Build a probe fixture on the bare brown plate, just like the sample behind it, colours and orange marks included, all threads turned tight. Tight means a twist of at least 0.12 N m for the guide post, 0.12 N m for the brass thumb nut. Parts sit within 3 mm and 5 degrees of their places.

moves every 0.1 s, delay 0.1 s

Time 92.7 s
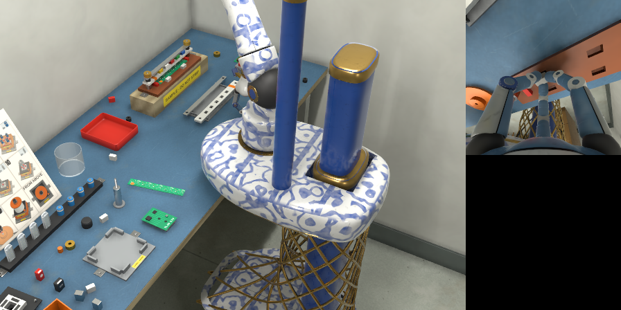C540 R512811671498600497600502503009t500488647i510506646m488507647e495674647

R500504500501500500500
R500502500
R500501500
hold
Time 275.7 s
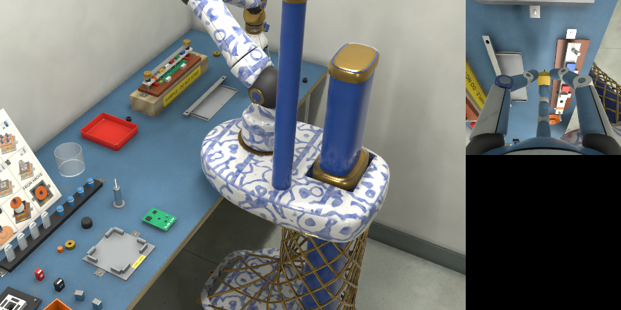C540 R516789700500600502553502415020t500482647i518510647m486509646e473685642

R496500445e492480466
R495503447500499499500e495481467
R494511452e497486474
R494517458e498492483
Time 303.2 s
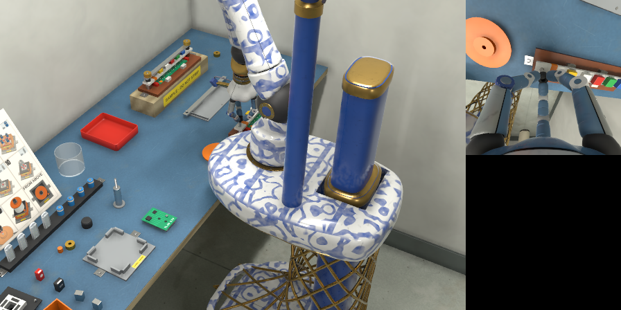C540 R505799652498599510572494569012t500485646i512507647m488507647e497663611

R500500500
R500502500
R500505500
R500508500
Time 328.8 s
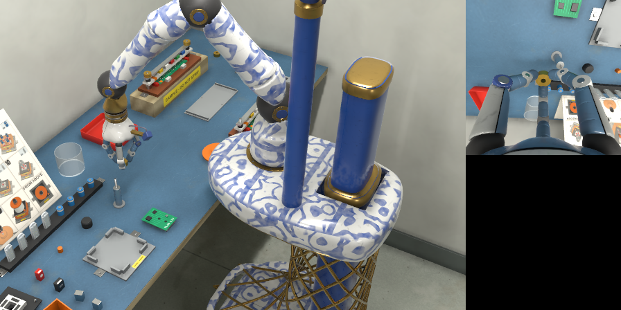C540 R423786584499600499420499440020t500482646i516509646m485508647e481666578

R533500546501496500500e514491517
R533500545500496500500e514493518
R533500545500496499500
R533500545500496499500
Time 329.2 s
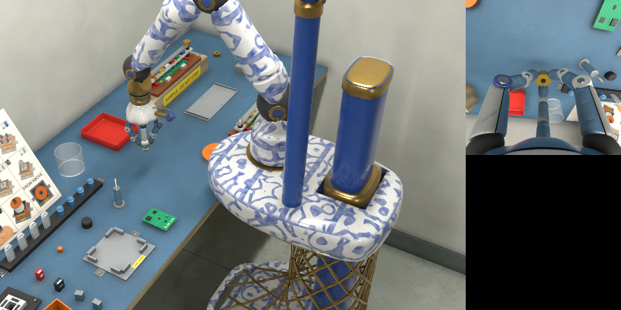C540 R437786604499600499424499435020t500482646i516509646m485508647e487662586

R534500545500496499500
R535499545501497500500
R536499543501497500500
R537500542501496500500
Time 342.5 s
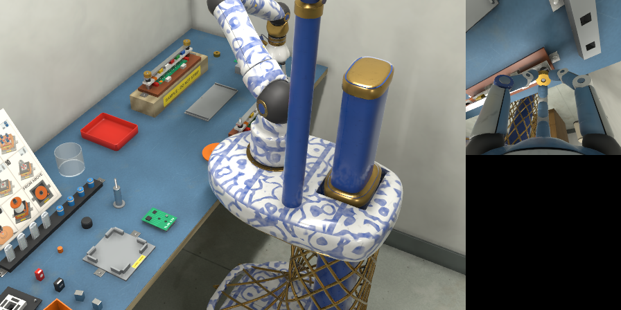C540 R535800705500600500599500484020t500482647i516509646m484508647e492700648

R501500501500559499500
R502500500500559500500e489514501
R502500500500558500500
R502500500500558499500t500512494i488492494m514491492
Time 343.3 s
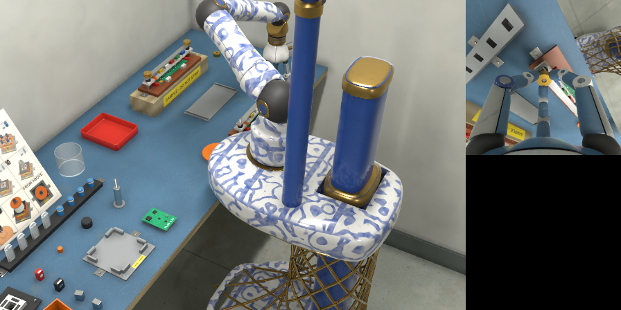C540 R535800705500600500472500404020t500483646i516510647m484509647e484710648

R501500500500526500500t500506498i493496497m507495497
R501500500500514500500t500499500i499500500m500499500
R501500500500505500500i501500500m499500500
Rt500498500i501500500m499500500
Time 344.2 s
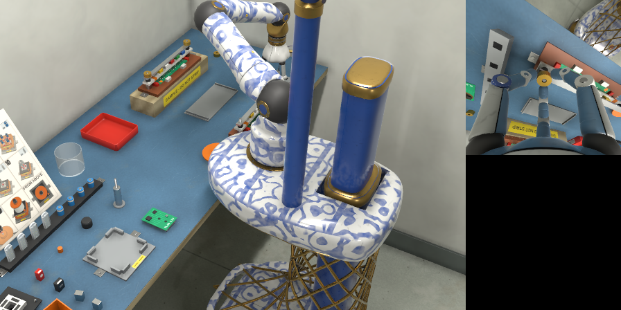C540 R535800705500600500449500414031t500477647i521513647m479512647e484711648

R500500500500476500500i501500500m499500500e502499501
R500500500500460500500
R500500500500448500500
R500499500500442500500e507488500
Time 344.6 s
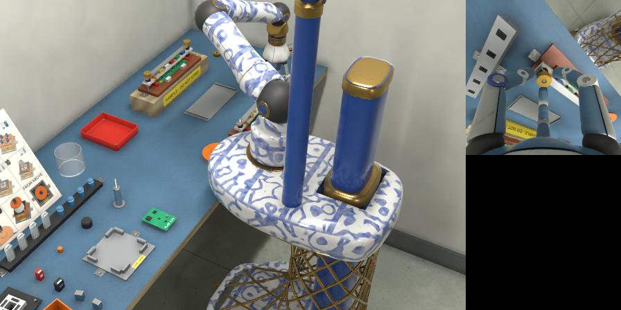C540 R535800705500600500490500400036t500475647i522513647m478513647e485708648

R501499499500441500500
R500499499500440501500
R500500500500440501500e509488499
R500500500500440500500
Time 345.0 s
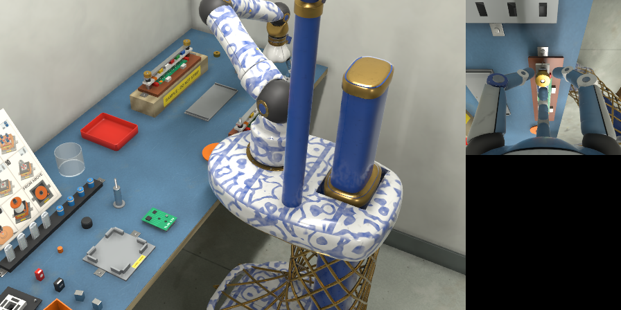C540 R535800705500600500570500428036t500475647i522513647m478513647e489703648

R500499500500441500500
R500499500500441501500e511487499
R500500500500441501500
R499500500500440500500
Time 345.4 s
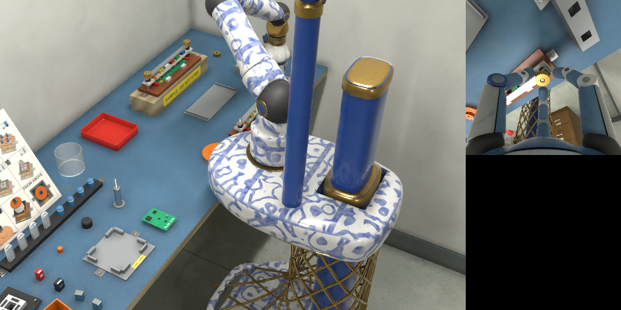C540 R535800705500600500600500507036t500475647i522513647m478513647e494698648

R500500500501440500500
R500499500500440501500e513488499
R500499500500441501500
R500500500500441500500
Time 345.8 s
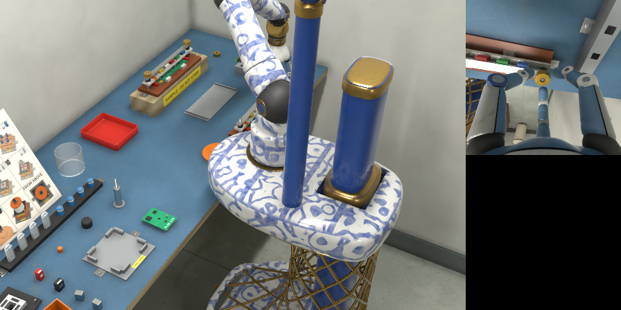C540 R535800705500600500559500581036t500475647i522513647m478513647e500692647

R501499500500441500500
R500499500500441500500
R500500500500440500500e516491499
R500500500500440501500
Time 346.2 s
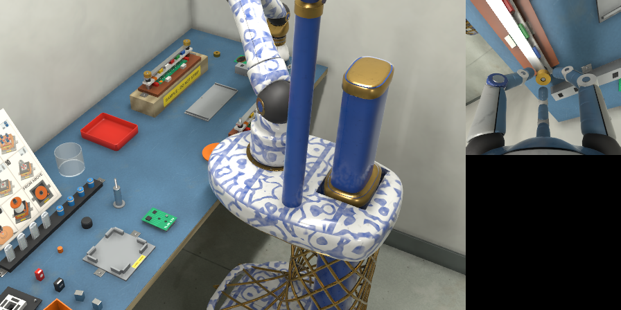C540 R535800705500600500476500597036t500475647i522513647m478513647e507688647

R500500500500440501500
R500499500500441500500
R500499500500441500500e515494498
R499499500500441500500
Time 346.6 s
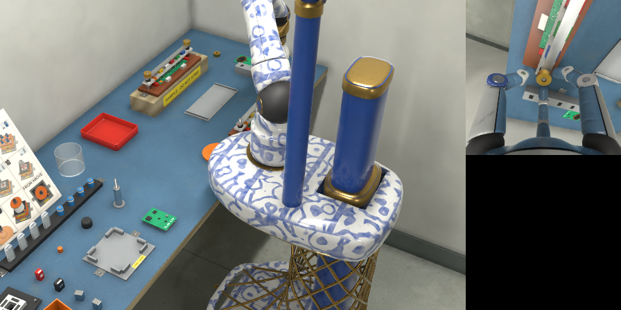C540 R535800705500600500410500543036t500475647i522513647m478513647e515685646

R500500500500443500500t500503500i497498500m502499500
R500500500500452501500t500505500i495497500m504498500
R500500500500464501500t500505500i495497500m504498500
R500500500500481500500t500505500i494497499m504498500
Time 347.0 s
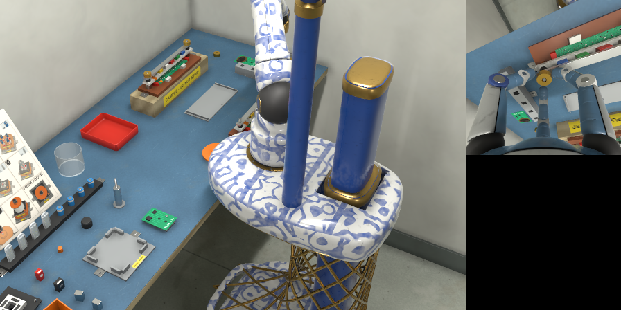C540 R535800705500600500405500469029t500478647i519511647m480512647e522683646

Rt500505500i494497499m504498500
R500499500500502500500t500505500i499499499m504498500
R500499500500507500500t500501500m504497500
R500500500500517500500t500503499i496497498m502499499
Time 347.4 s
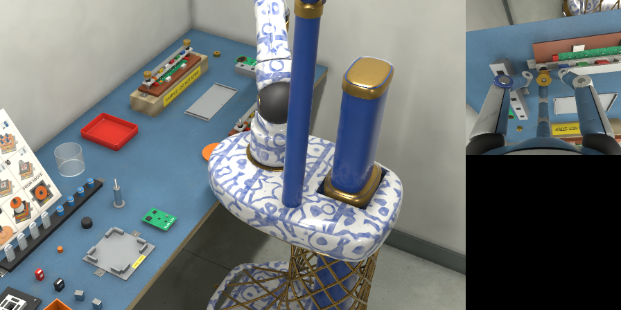C540 R535800705500600500408500461023t500482647i518511647m483510647e522683646

R500500500500528500500t500506497i490494496m507496496
R500500499500541500500t500510495i486493494m509494494
R500500500500552500500t500510495i486493493m510493494e480505501
R499500500500558499500t500511495i485492493m511492494
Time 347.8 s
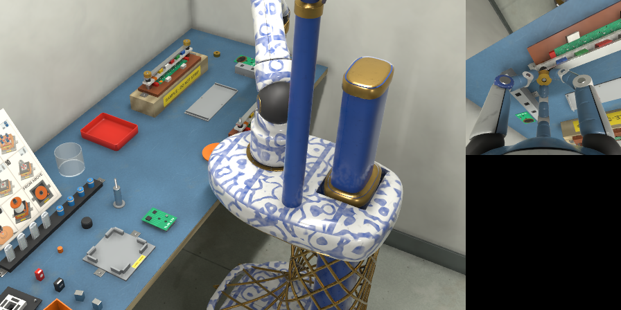C540 R535800705500600500400500509020t500483647i517510647m485510646e516684646

R499500500500558499500t500511495i484491492m513492493
R500500500500558500500
R500499501500558500500
R500500501500558500500
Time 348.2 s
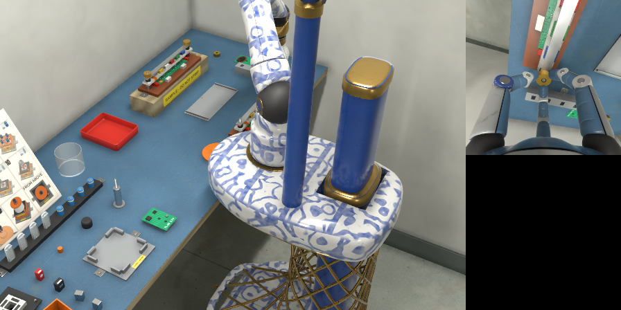C540 R535800705500600500433500574020t500483647i516509647m485509646e510686647

R500500501500558500500e481511502
R500500501500559500500
R500500501500559499500
R501500501500558499500i486493493m512493494
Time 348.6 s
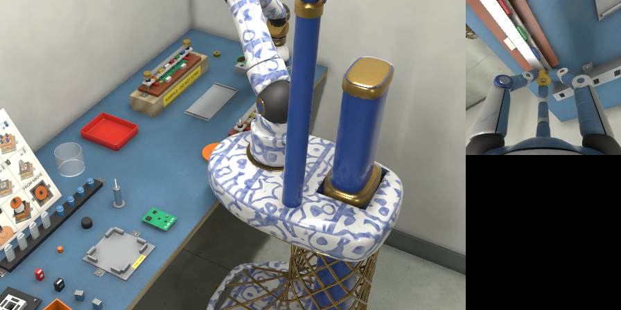C540 R535800705500600500524500597020t500482647i516509647m484508646e501692647

R501500501500558500500
R500500501500559500500e484514501
R501500501500559500500
R501500501500559499500
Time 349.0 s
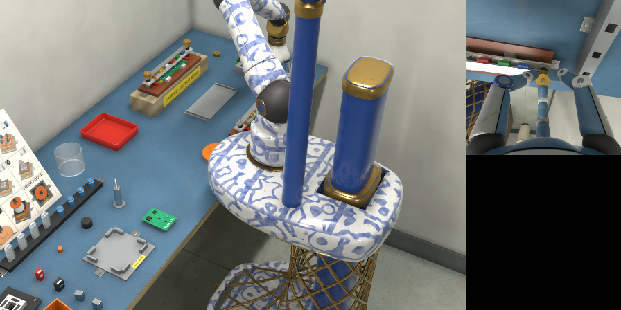C540 R535800705500600500589500546020t500482647i515509647m484508646e495697648

R501500500500559499500
R501500500500558499500e487514501
R501500501500558500500m514494493
R501500501500558500500
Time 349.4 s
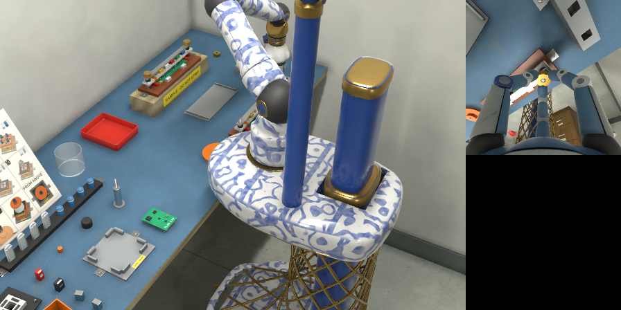C540 R535800705500600500596500473020t500482647i515509647m483508646e491701648

R501500500500558500500e490514501
R501500500499559499500
R501500500499559499500
R501500500500559500500e492513500
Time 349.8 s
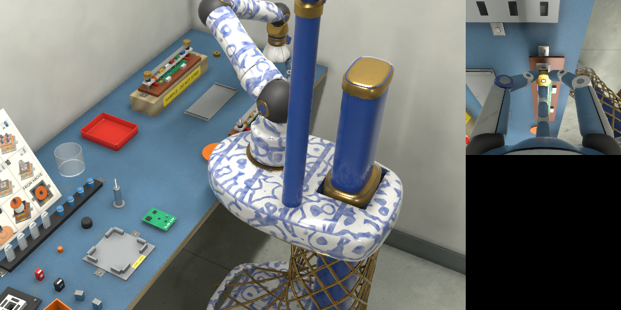C540 R535800705500600500532500405020t500483647i515510647m484509646e486708648

R501500500500557500500i487490493
R501500500500547499500
R501500500500534500500
R501500500500519500500
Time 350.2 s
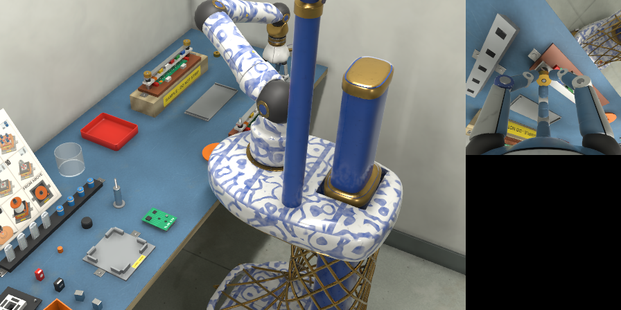C540 R535800705500600500459500409020t500483647i516510647m484510646e484711648

hold
hold
R501500500500501500500t500509496i489493494m511493494
R501500500500503500500t500503499i496497498m504497498
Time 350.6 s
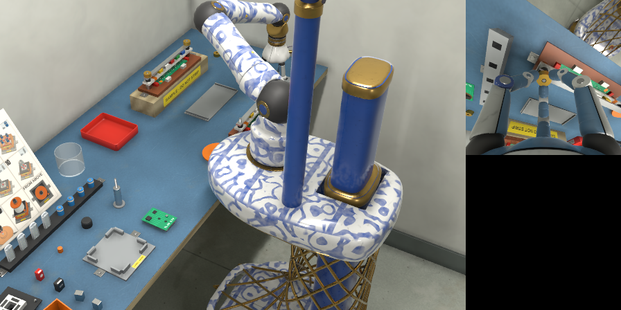C540 R535800705500600500449500414020t500483646i516510647m484510646e484712648

Rt500499500i501500500m499500500
Ri501500500m499501500
Rt500498500i501501500m499501500
R500500500t500498500i502501500m499501500
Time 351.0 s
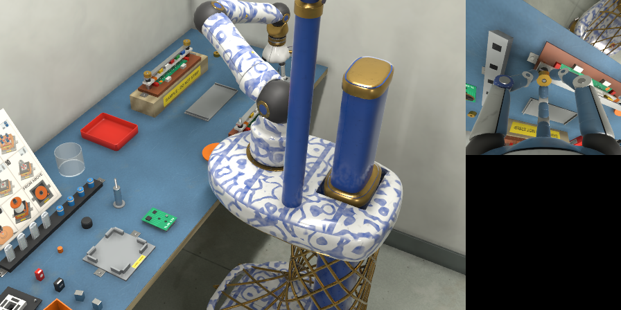C540 R535800705500600500447500415024t500482647i517511647m482511647e484712648

Rt500494500i505502500m496502500
Rt500494500m494503500
Rm496502500
Rm499500500
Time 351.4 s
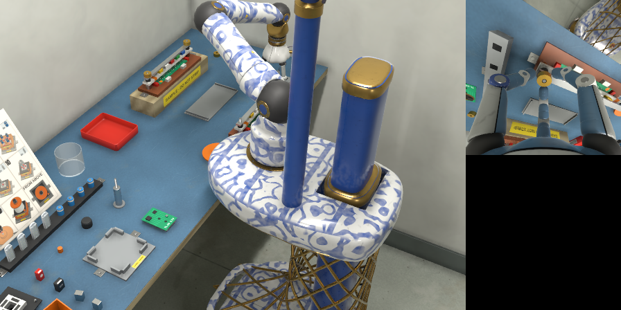C540 R535800705500600500447500415035t500476647i522513647m477514647e484712648

hold
Ri500500499
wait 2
R500500499500488500500
R500500499500474500500e501498500
R500500500500458500500
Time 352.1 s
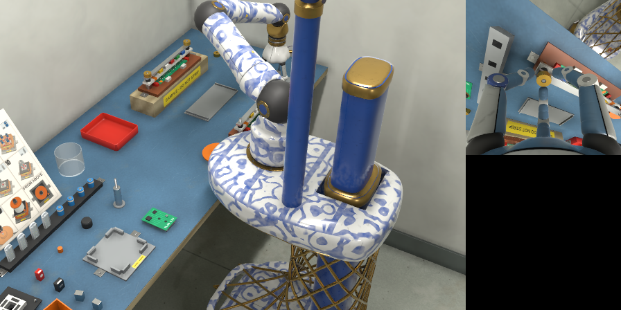C540 R535800705500600500463500407035t500475647i522513646m478513647e484711648

R500500500500447500500
R500499500500441500500e507489500
R500499500500440500500
R499500500500440501500
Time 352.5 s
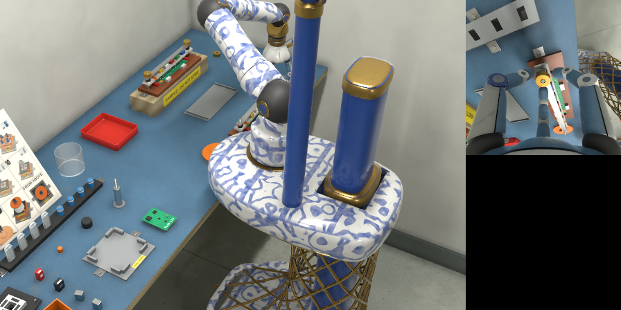C540 R535800705500600500543500410035t500475647i522513646m478513647e487706648

R500500500500441501500e509488500
R500499500501441500500
R500499500501441500500
R500500500500440500500e511487499
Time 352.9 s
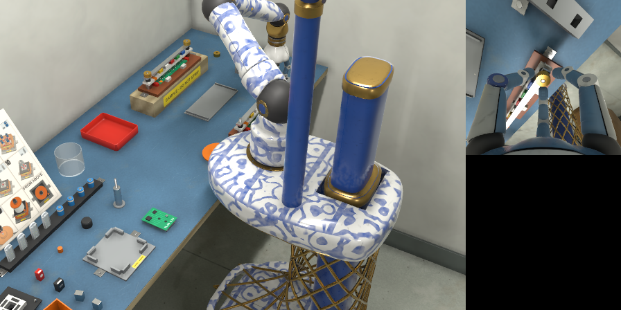C540 R535800705500600500597500475035t500475647i522513646m478513647e491701648

R500500500500440500500
R500500500500441501500e512489500
R500499499500440501500
R500499500500440500500
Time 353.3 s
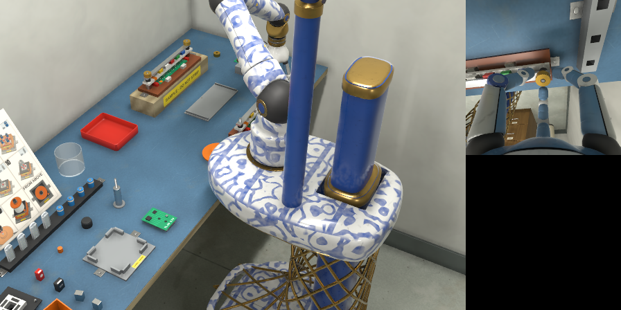C540 R535800705500600500587500549035t500475647i522513646m478513647e495697648

R500500500500440500500
R500500500500440500500
R500499500500441500500e515490499
R499499500500441501500
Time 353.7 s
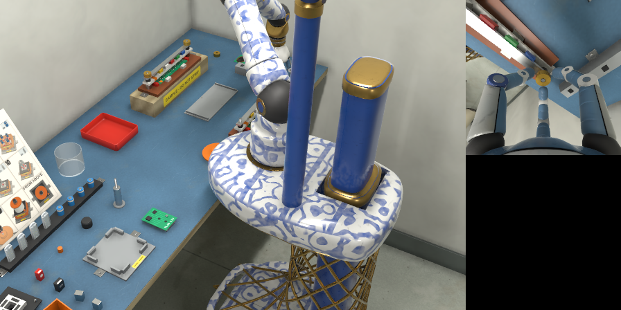C540 R535800705500600500507500600035t500475647i522513646m478513647e503690647

R499500500500441501500
R501500500500441500500
R500500500500441500500e515493499
R499499500500440500500
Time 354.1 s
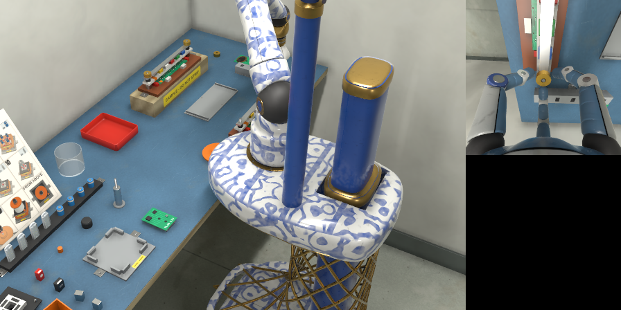C540 R535800705500600500428500569035t500475647i522513646m478513647e511686647

R499499500500440500500
R500499499500441500500
R500500500500443500500t500503500i498499500m503498500
R500500500500453501500t500506500i496498500m505497500
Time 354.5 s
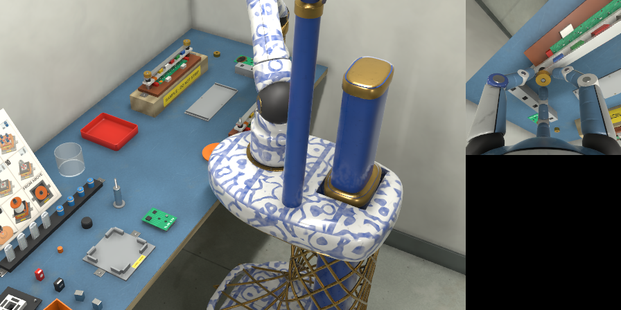C540 R535800705501600500401501490034t500475647i522513646m478512647e518684646

R500499500500466501500
R500499500500483500500t500506500i496498500m505497500e502499500
R500500500t500506500i496498500m505497500
R500501500500503500500t500501500i496498500m505497500
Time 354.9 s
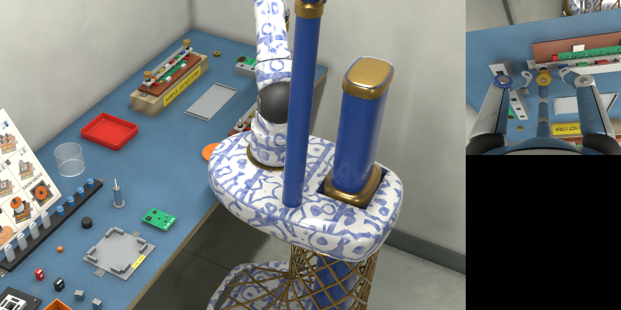C540 R535800705500600500409500459023t500481647i518510647m483509647e521683646

R500500500500508500500t500503499i499499500m502499499
R500500499500518500500t500506497i494496497m507495496
R500501500500529500500t500511495i489494494m512492493
R500501500500543500500t500513494i486493493m514491492
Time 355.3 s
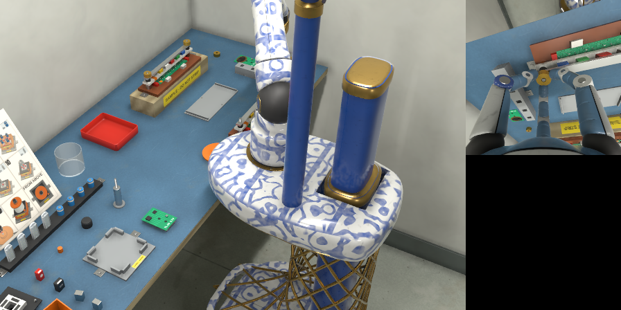C540 R535800705500600500401500483021t500482647i517509646m485509647e519683646

R500500500500553500500
R499500500499558500500i487493493e479507501
R499500500499559500500
R499500500500558499500
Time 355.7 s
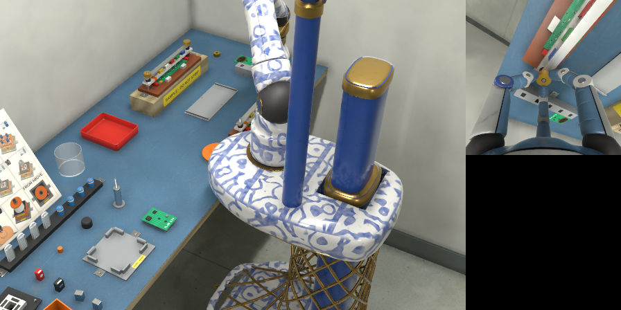C540 R535800705500600500420500560020t500483647i516509646m485509647e511686647

R500500500500559499500
R500500500500559500500
R500500500500558500500e481511501
R500500500500558500500
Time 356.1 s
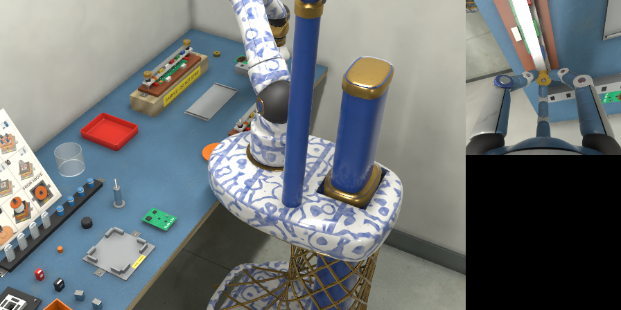C540 R535800705500600500493500600020t500483647i516509646m485509647e504690647

R500500501500559499500
R500500501500559500500
R500500501500558500500
R500500501500558500500e484514501
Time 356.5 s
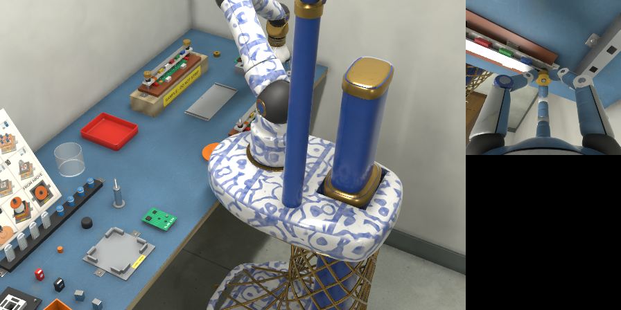C540 R535800705500600500572500570020t500482647i516509646m485509647e498695647

R500500501500558499500
R500500501500559499500
R501500501500559500500
R501500501500559500500e488514501
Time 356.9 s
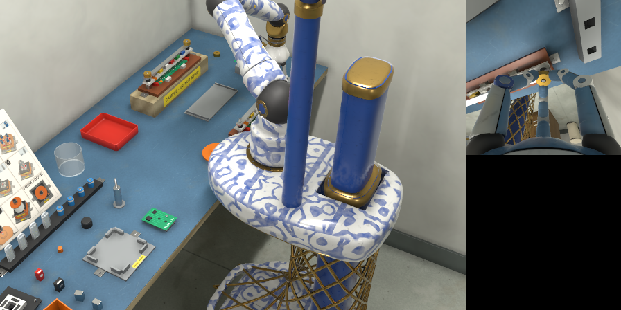C540 R535800705500600500600500491020t500483647i516510646m484509647e492700648

R501500500500558499500
R501500500500559499500
R501500500500559500500
R501500500500559500500e491514501
